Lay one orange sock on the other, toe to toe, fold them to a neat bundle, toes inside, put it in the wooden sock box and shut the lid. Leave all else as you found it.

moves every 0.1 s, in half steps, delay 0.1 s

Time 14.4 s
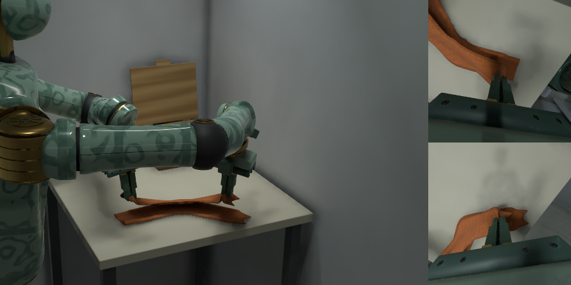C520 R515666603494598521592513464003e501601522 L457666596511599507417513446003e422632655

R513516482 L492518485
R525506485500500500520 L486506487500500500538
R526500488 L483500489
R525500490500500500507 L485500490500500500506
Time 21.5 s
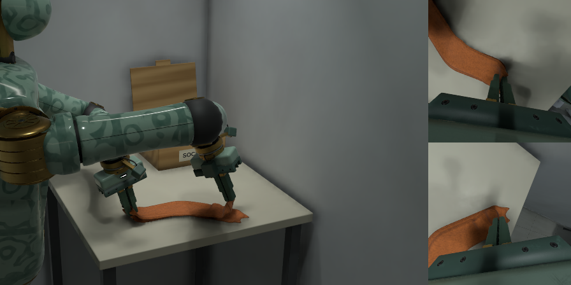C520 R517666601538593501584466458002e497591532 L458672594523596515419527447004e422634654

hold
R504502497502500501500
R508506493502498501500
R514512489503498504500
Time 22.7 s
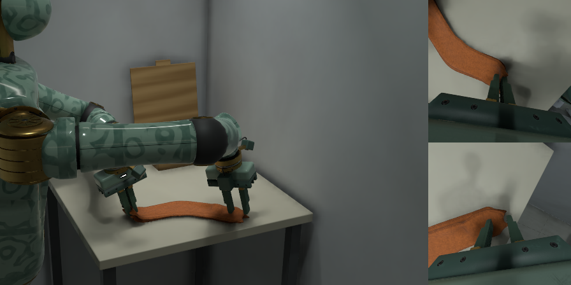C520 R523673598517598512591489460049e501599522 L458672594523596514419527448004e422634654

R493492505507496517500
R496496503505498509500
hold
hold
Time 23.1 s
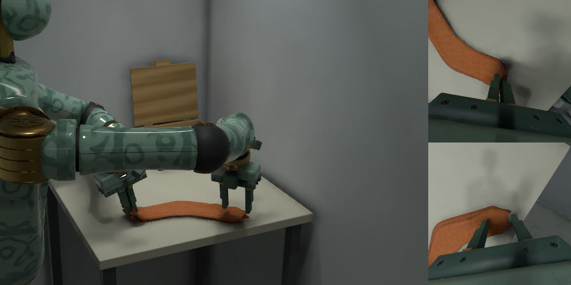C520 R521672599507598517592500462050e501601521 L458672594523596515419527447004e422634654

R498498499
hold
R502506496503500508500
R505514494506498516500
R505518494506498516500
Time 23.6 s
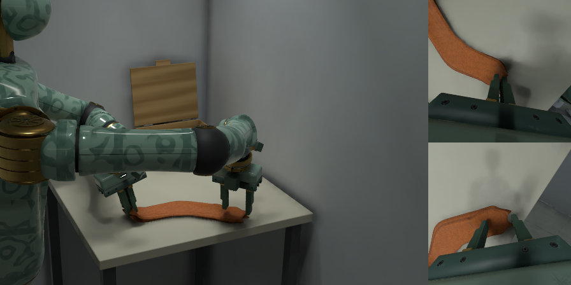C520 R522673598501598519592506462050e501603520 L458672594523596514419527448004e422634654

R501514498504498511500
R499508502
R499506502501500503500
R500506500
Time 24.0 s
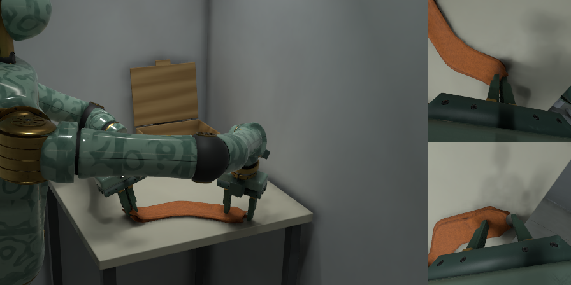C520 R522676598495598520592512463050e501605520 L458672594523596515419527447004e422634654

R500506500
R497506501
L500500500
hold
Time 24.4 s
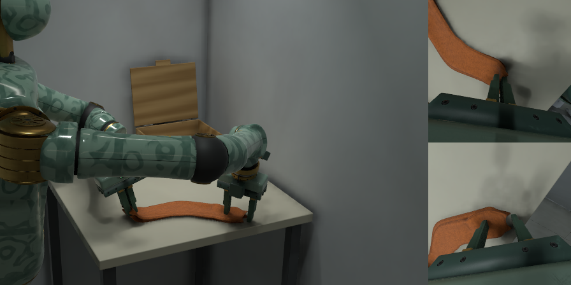C520 R522676598496598520592512463050e501605521 L458672594523596515419527448004e422634654

hold
R492506503500500500485
R487506505500500500468
R480504508
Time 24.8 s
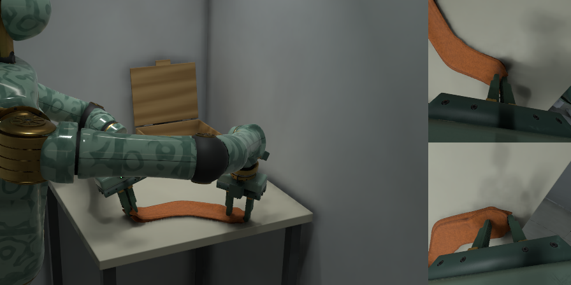C520 R521677598496598520592511463018e501606521 L458672594523596515419527448004e422634654

R481502506502498501491
R483502507502500501491
R487502505500500500495
R487502505500500500495
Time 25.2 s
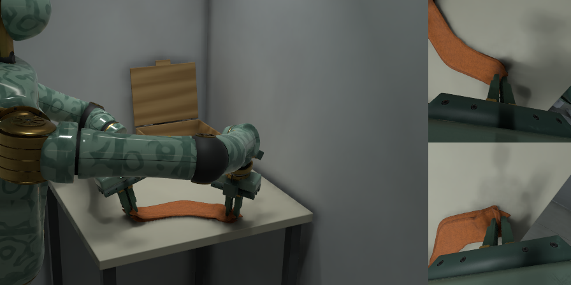C520 R518677600496598520592512463005e501606521 L458672594523596515419527447004e422634654

R492502503
R492496503501498503500
R488488503
R481474506503496504500
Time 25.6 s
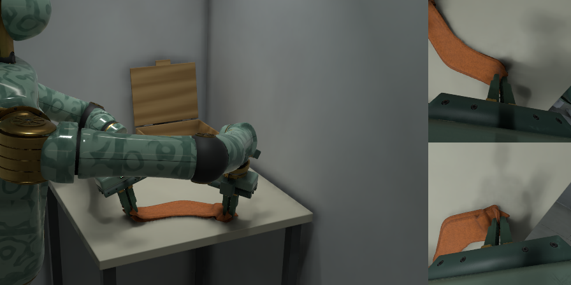C520 R516676601494598521592513464005e501605521 L458672594523596515419527447004e422634654

R478464509502496505500
R480470508502496505500
R486480506502496505500
R492488503
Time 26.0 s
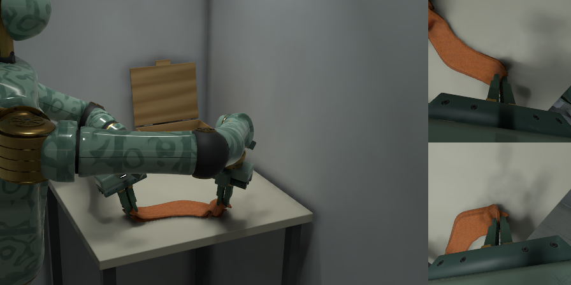C520 R512670602490597522593517467005e501603521 L458672594523596515419527447004e422634654

hold
hold
hold
R488498503499500497500 L498500499504500495500
R472496507498498495500 L498498499507500490500
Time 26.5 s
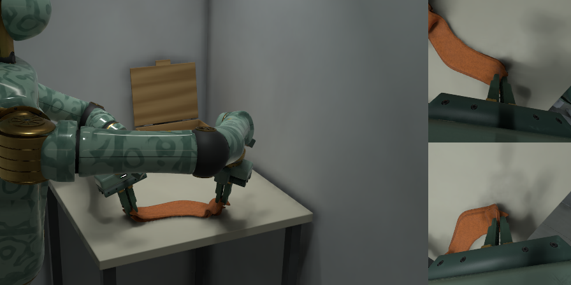C520 R512669603490597522593517467005e501602521 L458672594523596515419528448004e423633653

R453494510497496492500 L498498499511500483500
R439494515496494489500 L500498500514500480500e516484494
R441504516496494489500 L498500499511500483500e518476495
R450514516497494492510 L498498499506500492500
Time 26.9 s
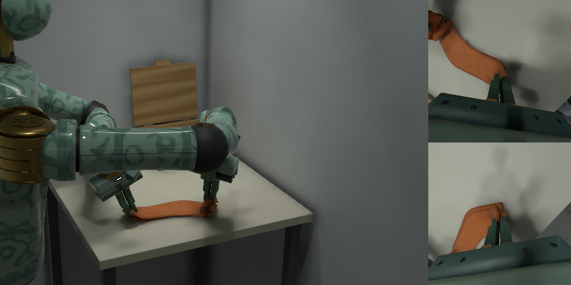C520 R501668605495598520595511470005e500600524 L458672594535591523424541450004e426630652

R461518512498496495509
R467512508499498497525 L500500500
R472502507
R472490507
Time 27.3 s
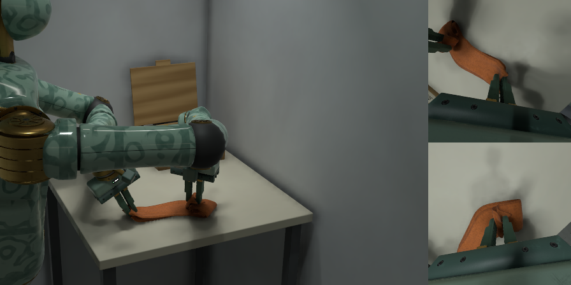C520 R493672608498598519596507472030e499601527 L458672594536590524425544451004e426629652

R482466505
R495444497 L502496501
R511440477 L511484505499504502500
R526450455 L521472512497508505500
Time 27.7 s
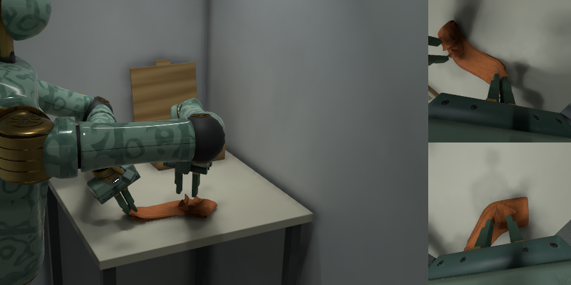C520 R490663608499598519596507472030e500595526 L458672595536590524424543451004e426629653

R533458441 L530464517495512506500
R532466433 L533460518495514506500
R531470431498498499500 L535460519497514507500
R531472431496498498507 L538462518496514509500
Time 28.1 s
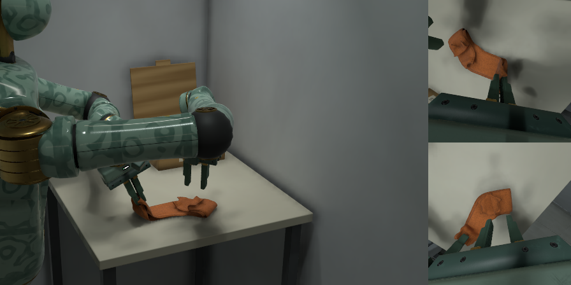C520 R498654593499598519596507472030e503590511 L466663599533593517417537458004e425625657

R532476429494498499500 L545470517497520512500
R532478429491496500516 L552478516497526512500
R534480425487494498500 L559486515497530514500e505516485
R532482424486492497508 L562490514497532516500
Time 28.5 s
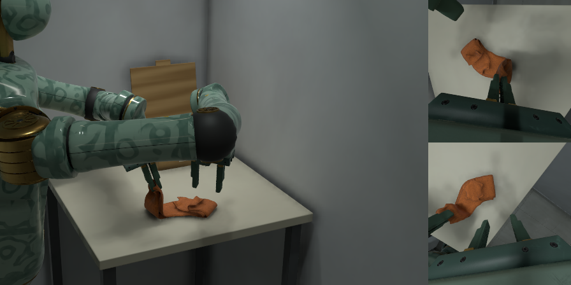C520 R506649577499599513597504475046e503585498 L477658603525596509407526473004e425625656

R532484424485492499500 L562492514497532516500
R533482427485494499505 L564494515497534516490
R527486440487494498500 L562502510497532514500
R520488454490496497500 L560510505498528513500
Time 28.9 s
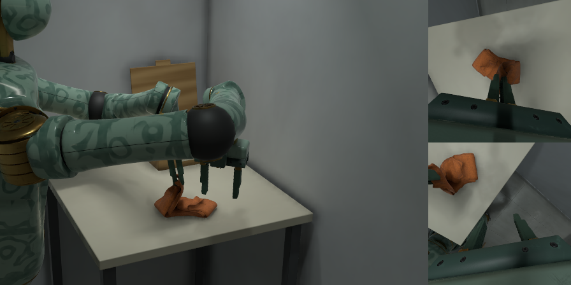C520 R512646564499600504598501479059e502581490 L489657605514599502401515493004e431625649

R511494472494498499500 L551520500501522512500e528508447
R507496486496498498500 L544526497502520510500
L538530494503516508500
L535530492501514507510
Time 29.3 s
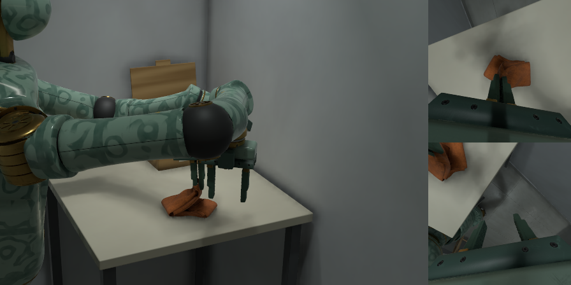C520 R514645558500600500598500481059e501580488 L500661605505600499401505509004e436626638

L533526492502514505504
L532522493502512505517
L529512494
L526500493503502499500
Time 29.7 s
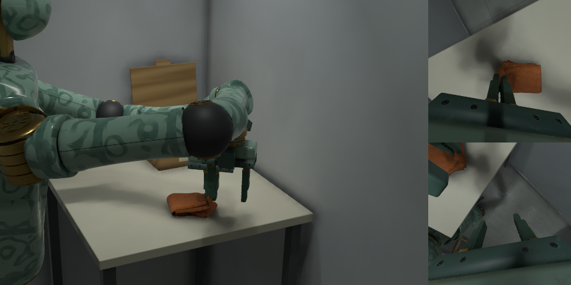C520 R514645558501600500598499481059e501580488 L507667604499600499402499518029e441624628

L528482493
L529468494
L520462496
L508464497
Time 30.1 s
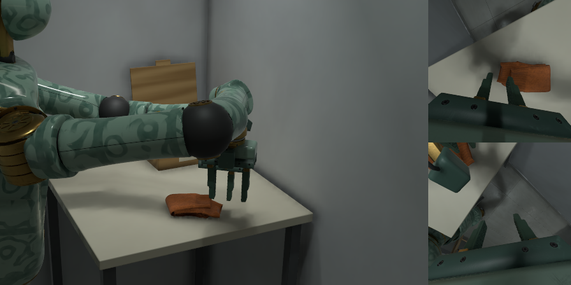C520 R514645558501600500598499481059e501580488 L513663603500600500402500518030e444617623

L501478498
hold
hold
hold
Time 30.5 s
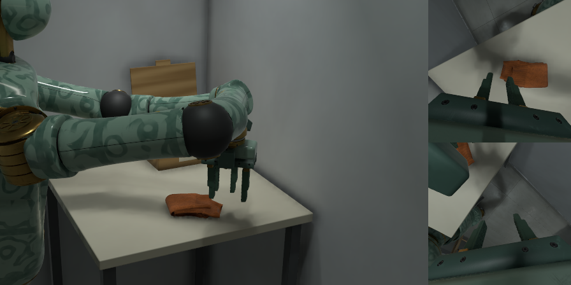C520 R514645558501600500598499481059e501580488 L514659602500600500402500518030e445616623

hold
L496498500500492500504
L492498503500480500514
L485500504500466500500
L480500504500454500510
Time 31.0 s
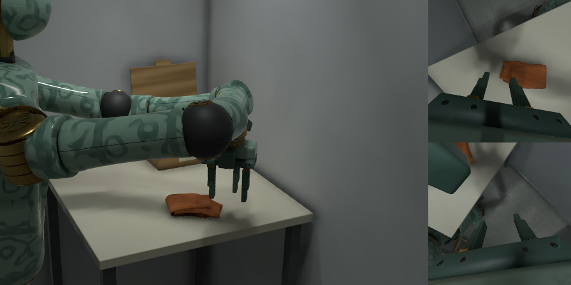C520 R514645558501600500598499481059e501580488 L513659603500600500400500508044e444617625

L478498505500448500500
L479498503500446500511
L479498503500446500500
L479500503500446500510
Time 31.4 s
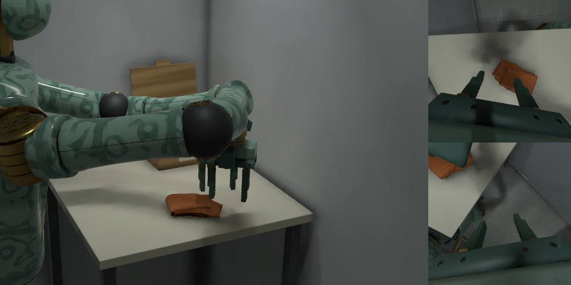C520 R514645558501600500598500481059e501580488 L508659604500600501405501470065e442620631

L478498505499446502500
L478498505499446502510
L479498503500446500500
L479498503500446500511
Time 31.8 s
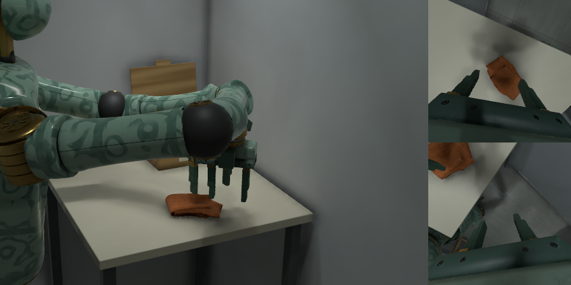C520 R514645558501600500598500481059e501580488 L504659605500600500424500435085e440620636

L478498505500448500500
L478498505500448500510
L479500503500446500500
L479498503499450502504e490498520
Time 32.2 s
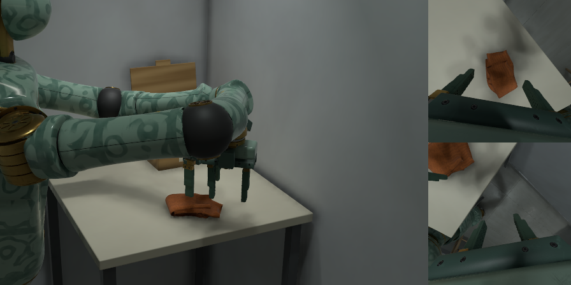C520 R514645558501600500598499481059e501580488 L498659606500600501460501408106e437618642

L483498503499460502500
L488500501500474500500
L495498502500488500500
hold
